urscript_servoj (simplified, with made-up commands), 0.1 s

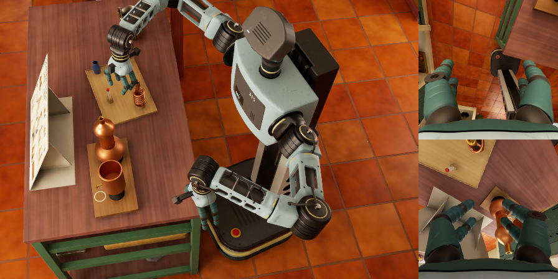R joints 114 72 -105 111 -83 86 103, 463 -311 1043, 14 7 -99, -42 91 0, 45, tips 19 -31 131, 19 31 131, -19 31 131, -19 -31 131. L joints 119 66 -101 117 107 -98 141, 406 260 1090, 0 0 -100, 0 -100 0, 112, tips 19 66 131, 19 -66 131, -19 -66 131, -19 66 131. Torso joints 708. Base. Camera 691 796 2445, -26 -46 -85, -90 43 4
right: servoj([1.9838, 1.2646, -1.8344, 1.9369, -1.4464, 1.4949, 1.8042])
right: rq_move(152)
right: set_thumb([0.019, -0.031, 0.131])
right: set_index([0.019, 0.031, 0.131])
right: set_middle([-0.019, 0.031, 0.131])
right: set_ring([-0.019, -0.031, 0.131])
left: servoj([2.0760, 1.1524, -1.7661, 2.0345, 1.8747, -1.7181, 2.4561])
left: rq_move(0)
left: set_thumb([0.019, 0.066, 0.131])
left: set_index([0.019, -0.066, 0.131])
left: set_middle([-0.019, -0.066, 0.131])
left: set_ring([-0.019, 0.066, 0.131])
set_torso([0.708])
set_base([0.000, 0.000, 0.0000])

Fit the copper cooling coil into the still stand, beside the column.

right: servoj([1.9558, 1.5487, -1.8516, 2.0951, -1.5254, 1.4591, 1.6472])
right: set_middle([-0.019, 0.032, 0.131])
left: servoj([2.0759, 1.1515, -1.7665, 2.0346, 1.8732, -1.7182, 2.4567])
set_base([0.000, 0.000, -0.0002])
